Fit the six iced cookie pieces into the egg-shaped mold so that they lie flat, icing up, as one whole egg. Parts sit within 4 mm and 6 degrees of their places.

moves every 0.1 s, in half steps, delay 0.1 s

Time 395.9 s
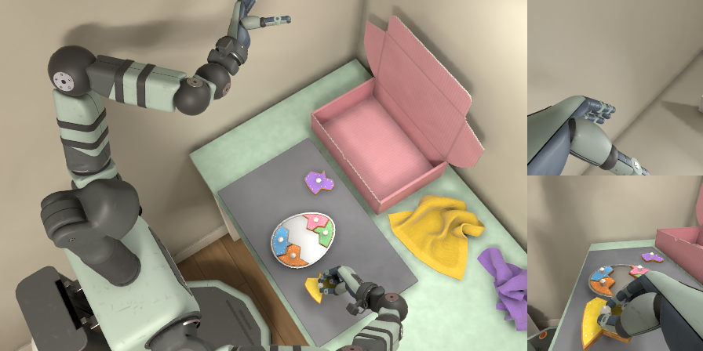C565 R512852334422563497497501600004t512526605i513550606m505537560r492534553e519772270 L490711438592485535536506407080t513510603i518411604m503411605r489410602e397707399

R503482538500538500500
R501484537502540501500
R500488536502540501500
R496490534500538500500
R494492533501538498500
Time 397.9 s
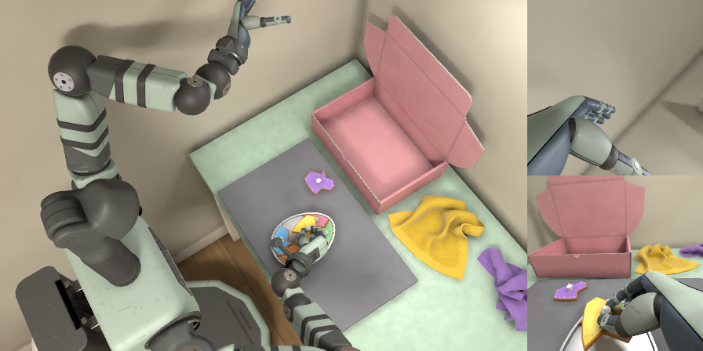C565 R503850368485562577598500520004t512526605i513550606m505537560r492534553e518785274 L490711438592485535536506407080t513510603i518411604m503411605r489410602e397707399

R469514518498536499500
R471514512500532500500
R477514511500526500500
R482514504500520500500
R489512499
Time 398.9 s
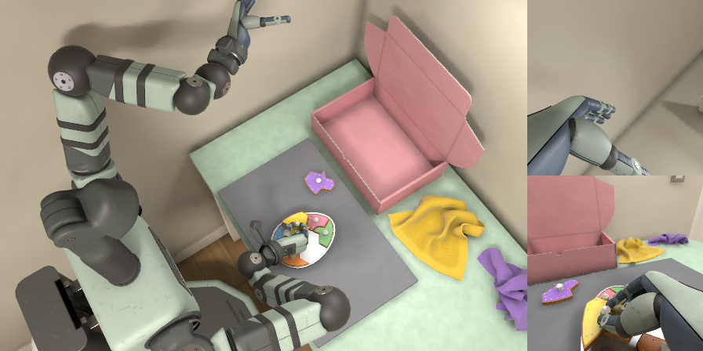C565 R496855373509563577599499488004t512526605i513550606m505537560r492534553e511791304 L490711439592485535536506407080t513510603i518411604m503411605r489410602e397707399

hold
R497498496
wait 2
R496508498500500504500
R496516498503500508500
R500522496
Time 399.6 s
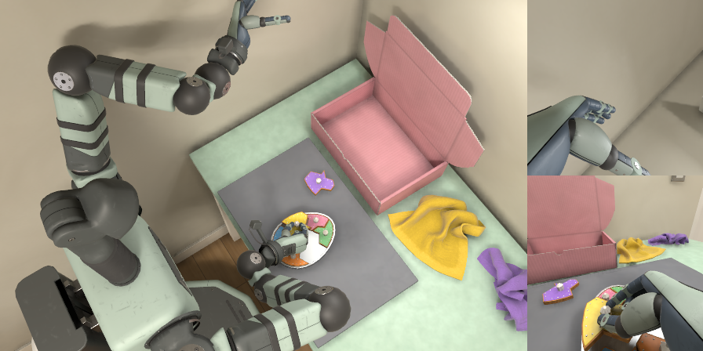C565 R495856373509563577599501489004t512526605i513550606m505537560r492534553e511792303 L490711439592485535536506407080t513510603i518411604m503411605r489410602e397707399

R499520497
R499516497
R496512498
R496512498
R496512498
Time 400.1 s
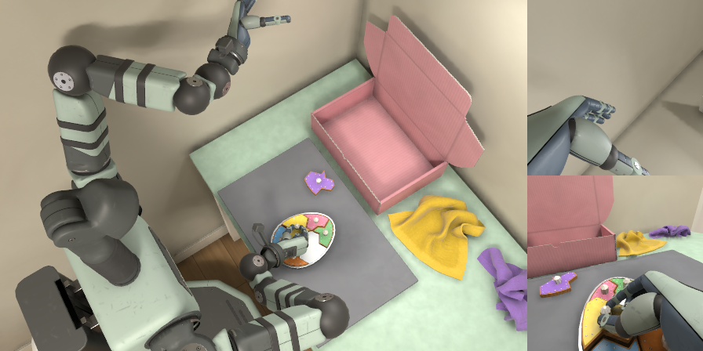C565 R495861373507562578599503489004t512526605i513550606m505537560r492534553e510797302 L490711439592485535536506407080t513510603i518411604m503411605r489410602e397707399

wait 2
R499498497
hold
Rt501502499i500498499m500500499r500500499
R498500499t500501500i500499500m500500499r500500499
R498502499t500499500i500501500m500500501r500500501
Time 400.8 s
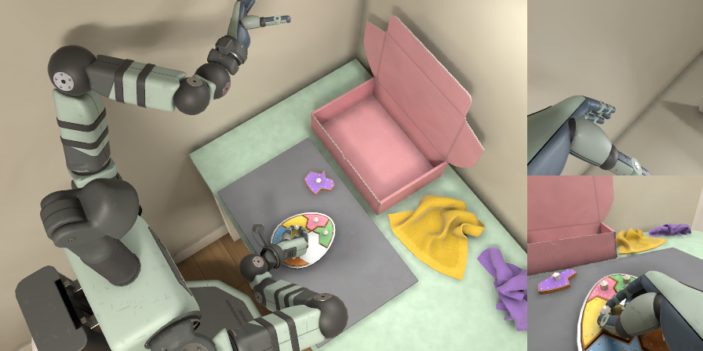C565 R495863373507562578599503488004t512526604i513550605m505537559r492534553e510798302 L490711439592485535536506407080t513510603i518411604m503411605r489410602e397707399

R498504499m500500501r500500501
Rt500499500i500501500
Rt500499500i500502500
Rt500497500i499503500
Rt500496500i499506500
Rt500498500m500500501r500500501
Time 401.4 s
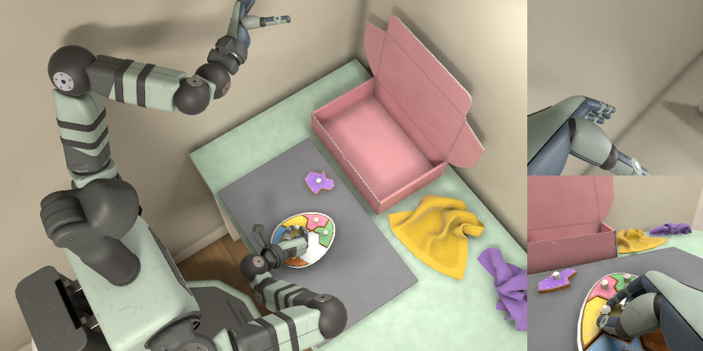C565 R495863373507562578599503488009t512523605i513552606m505537560r492534553e510798302 L490711439592485535536506407080t513510603i518411604m503411605r489410602e397707399

Ri500503500r500500502
R497498496m500500501
R497488496t500499500i500502500m500500501
R498474499
R502454505500504500500i500501500
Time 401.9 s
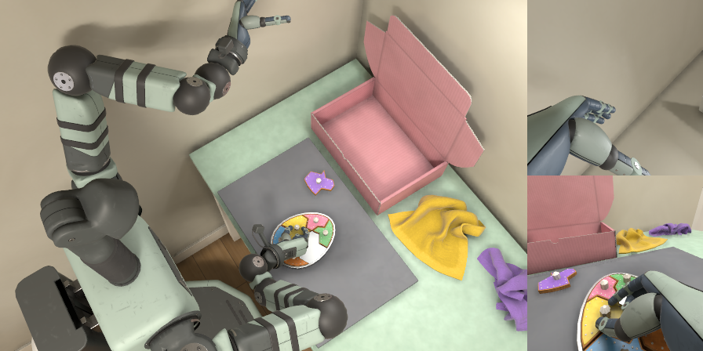C565 R495862373507562578599503489013t512522605i513557606m505537562r492534555e510797302 L490711439592485535536506407080t513510603i518411604m503411605r489410602e397707399

R504442513500508500500
R509440531503518499500e493506510
R515448550505526496500
R519470564503532495500
R523494565503534495500
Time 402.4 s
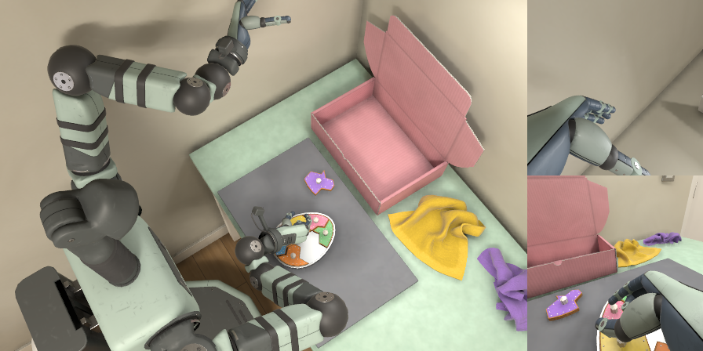C565 R498849380517561577597503477013t512521605i513558606m505537562r492534555e509797304 L490711438592484535536506407080t513510603i518411604m503411605r489410602e397706399

R519510559504530497500
R517518551504524497500
R514520534502516496500
R510516521
R505508507501502498500
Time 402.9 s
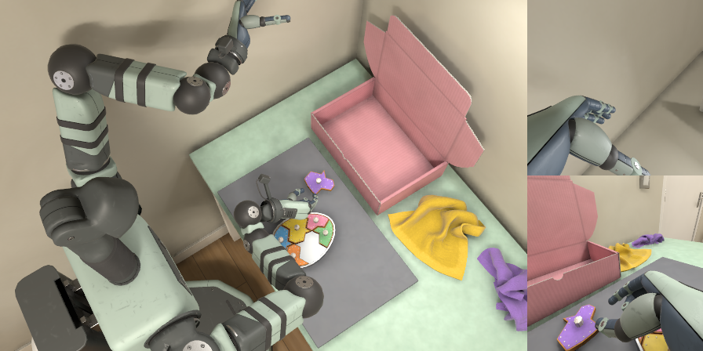C565 R504852395538559572588500453013t512521605i513558606m505537562r492534555e496809315 L490711439592485535536506407080t513510603i518411604m503411605r489410602e397706399

R500502500
hold
hold
R504506509
R511516522
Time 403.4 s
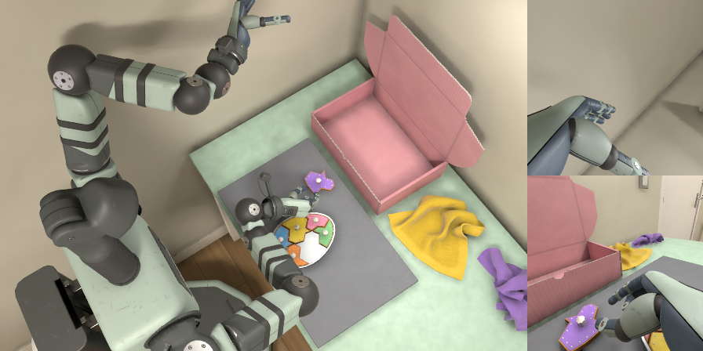C565 R505853396538558572588500453013t512521605i513558606m505537562r492534555e496809315 L490711439592485535536506407080t513510603i518411604m503411605r489410602e397706399

R516526531
R518530536
R518532534503502499500
R517530529t501503500i500497500
R511524522t500506500i500494500
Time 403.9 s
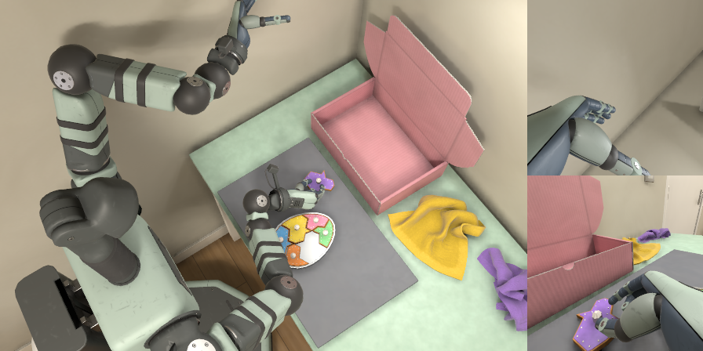C565 R509861405539558572588500452013t512521605i513557606m505537562r492534555e487817317 L490711439592485535536506407080t513510603i518411604m503411605r489410602e397706399

R509516513i500494500
R505508507t500505500i500494500
R502504501t501505500i501494500
Rt500501500
Rt500503499i501496499r500500499
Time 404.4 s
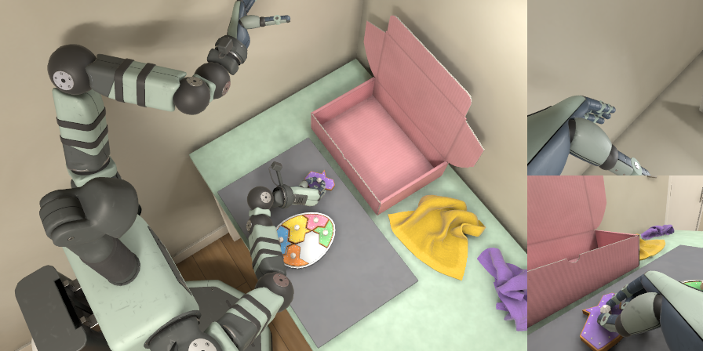C565 R511864408539558572588500452004t513527605i513550607m505537562r492534555e482819319 L490711439592484535536506407080t513510603i518411604m503411605r489410602e397706399

Rm500499499r500500498
Rm500499498
R498496499
R499486497500498500500
R500472496500496500500
R501460485500488500500
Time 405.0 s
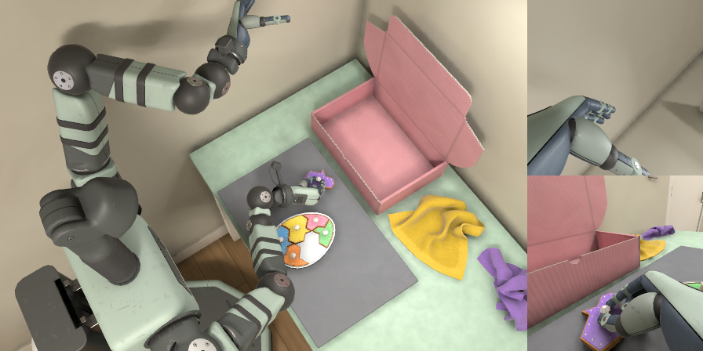C565 R511862408538558572588500453003t512527605i513550606m505536560r492534553e484819319 L489711439592485535536506407080t513510603i518411604m503411605r489410602e397706399

R501452476500480500500
R501454467500472500500
R499462462500466500500
R499472459500462500500
R498476461502462501500
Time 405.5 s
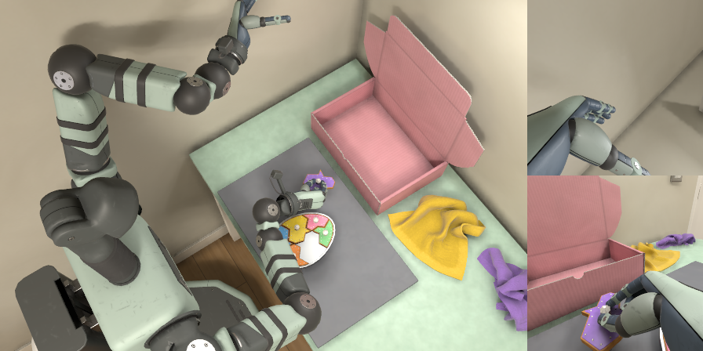C565 R511852402521558578597500474003t512527605i513550606m505536560r492534553e497816307 L490711439592485535536506407080t513510603i518411604m503411605r489410602e397706399

R498482461502462501500e520520404
R499486462500462500500e512520407
R499490462501462498500e509510412
R499492463503462499500e511498420
R499494463502464501500e513488430
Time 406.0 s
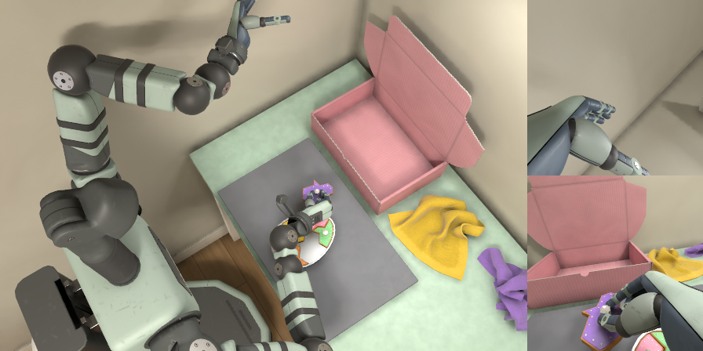C565 R510849391490558581599500512003t512527605i513550606m505536560r492534553e503818278 L490711438592484535536506407080t513510603i518411604m503411605r489410602e397706399

R499496463500462500500e515480436
R499498463500462500500
R498500465499462502500
R498500465500462500500
R498500465500462500500
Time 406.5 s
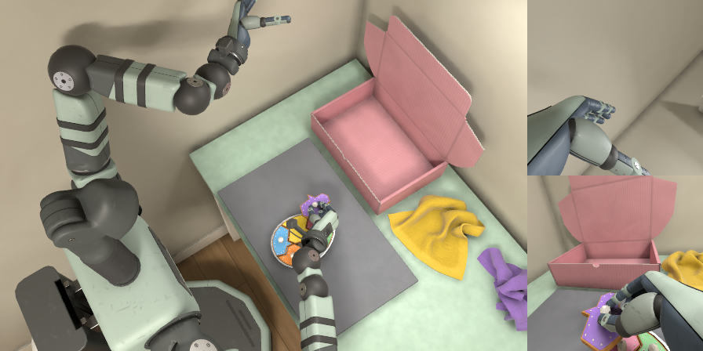C565 R509848382465557574591501542003t512527605i513550606m505536560r492534553e507813266 L490711438592484535536506407080t513510603i518411604m503411605r489410602e397706399

R498502465500464500500t502503499m500500499r500501499
R498502465500464500500
R497506467498462499500e507480486
R497506467498462499500
R497506467500462500500
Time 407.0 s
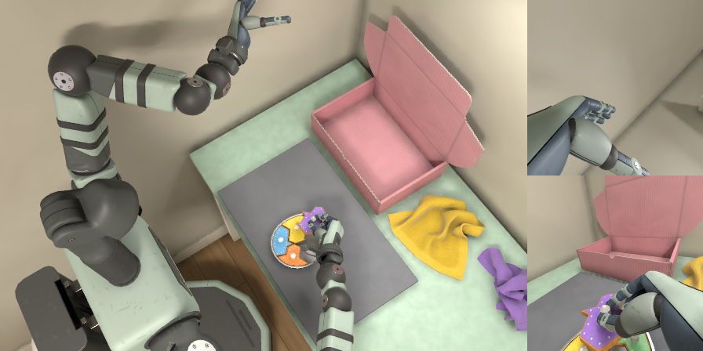C565 R508850372441558556569501572003t514527604i513550606m505536559r492535553e510804258 L490711438592485535536506407080t513510603i518411604m503411605r489410602e397706399

R497508467500462500500
R497510467500462500500
R496512469500464500500
R496512473500468500500
R497512476499472502500
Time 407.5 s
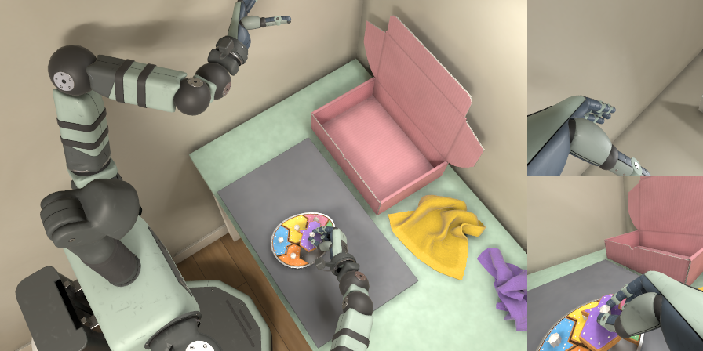C565 R507853363426558534542501591003t514527604i513550606m505536559r492535553e513800261 L490711438592485535536506407080t513510603i518411604m503411605r489410602e397706399

R496514482499480502500
R497512489500488500500
R496508495
Rt499503499
hold
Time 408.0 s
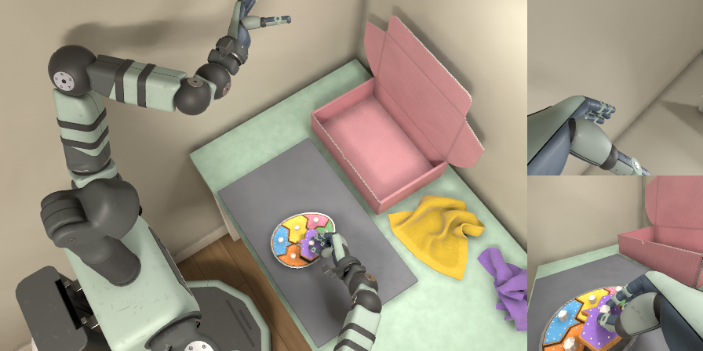C565 R506856360422557527533501594003t513527604i513550606m505536559r492535553e513799263 L490711438592485535536506407080t513510603i518411604m503411605r489410602e397706399

R498498499
hold
R498506499504502497500
R498514499507504495500
R496520498
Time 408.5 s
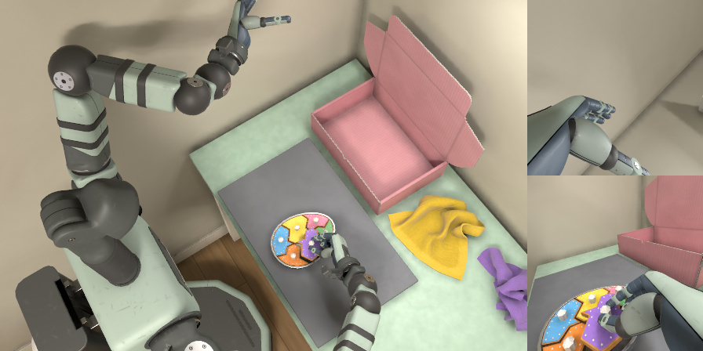C565 R506857360424558529534498594003t512527604i513550606m505536559r492535553e513800262 L490711438592485535536506407080t513510603i518411604m503411605r489410602e397706399

R496520498504500497500
R497516501
R497512501
R498512499
R498512499
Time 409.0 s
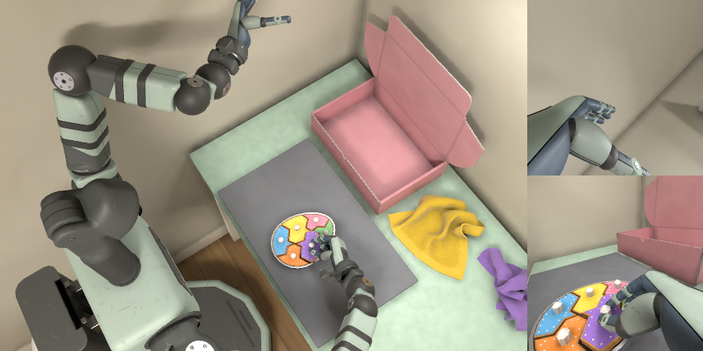C565 R506861360424558530534496594003t513527604i513550606m505536559r492535553e512802263 L490711438592485535536506407080t513510603i518411604m503411605r489410602e397706399

R496508498
hold
hold
hold
R498494499
R499486497e497502496
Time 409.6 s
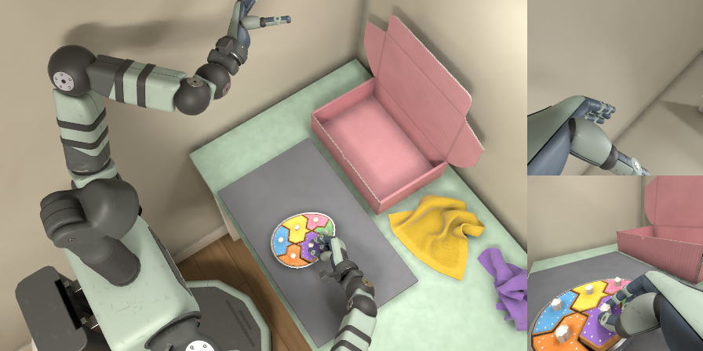C565 R506862360424558530534496594003t513528604i513551606m505536559r492535553e512803264 L490711438592485535536506407080t513510603i518411604m503411605r489410602e397706399

R498478499e499498493
R498474499
R498474499
R498478499
R497484501
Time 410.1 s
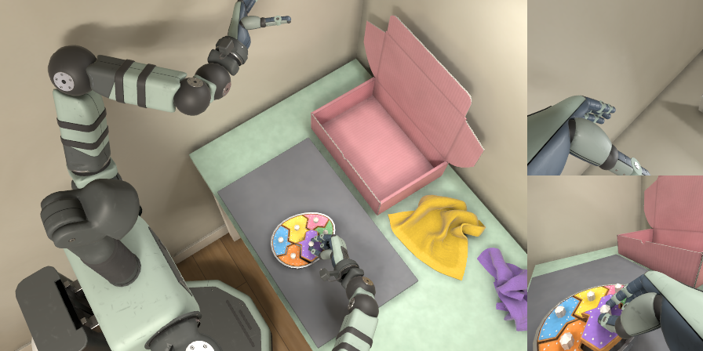C565 R506857360424558530534496594003t512527604i513550606m505536559r492535553e512801261 L490711438592485535536506407080t513510603i518411604m503411605r489410602e397707399

R498490499
R498494499
hold
hold
hold
hold
